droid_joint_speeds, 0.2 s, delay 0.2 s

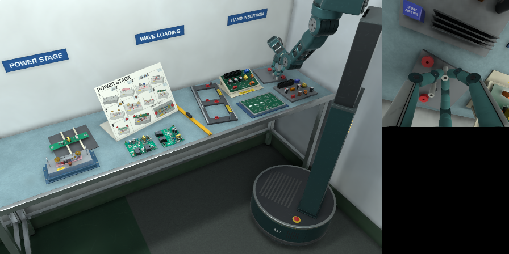R joints 46 28 68 -40 -92 -98, 353 -380 56, 0 0 -100, 65 76 0, 9, tips 0 -13 152, 11 6 152, -11 6 152. Torso joints 741. Base. Camera -194 1555 1145, 42 -66 -62, -85 -53 -1

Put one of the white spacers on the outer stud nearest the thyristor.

[-0.01, -0.01, 0.25, -0.01, -0.17, -0.18, 1.00, 0.000, 0.000, 0.000, 0.000, 0.000, 0.000, 0.000, 0.000, 0.000, 0.000, 0.000, 0.000, 0.00]
